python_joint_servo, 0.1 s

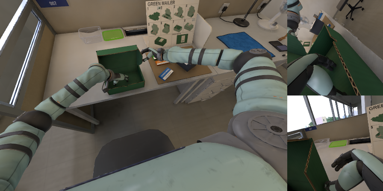R joints 68 66 -77 92 124 -3 28, 607 -158 128, 7 85 -52, 100 -8 0, 34, tips 10 17 104, 18 64 105, 4 64 105. L joints 56 28 -51 85 76 -63 -12, 535 -5 14, 21 2 -98, -18 98 -2, 71, tips 12 3 104, 18 -81 105, 3 -81 106. Torso joints 202. Base. Head -16 53. Camera 150 -23 552, 42 -17 -89, -28 -96 5
right.servo_j([1.186, 1.157, -1.347, 1.607, 2.162, -0.057, 0.489])
right.gripper.move(0.034)
right.move_thumb(0.010, 0.017, 0.104)
right.move_index(0.018, 0.064, 0.105)
right.move_middle(0.004, 0.064, 0.105)
left.servo_j([0.980, 0.487, -0.890, 1.484, 1.324, -1.105, -0.212])
left.gripper.move(0.071)
left.move_thumb(0.012, 0.003, 0.104)
left.move_index(0.018, -0.081, 0.105)
left.move_middle(0.003, -0.081, 0.106)
torso.move(0.202)
base.move(0.000, 0.000, 0.000)
head.move(-0.284, 0.932)

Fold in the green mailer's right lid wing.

right.servo_j([1.291, 1.103, -1.435, 1.580, 2.162, -0.045, 0.536])
right.gripper.move(0.038)
right.move_thumb(0.012, 0.014, 0.104)
right.move_middle(0.004, 0.063, 0.105)
left.servo_j([0.972, 0.483, -0.891, 1.470, 1.321, -1.092, -0.229])
left.gripper.move(0.068)
left.move_thumb(0.016, 0.001, 0.104)
left.move_index(0.019, -0.080, 0.105)
left.move_middle(0.003, -0.080, 0.106)
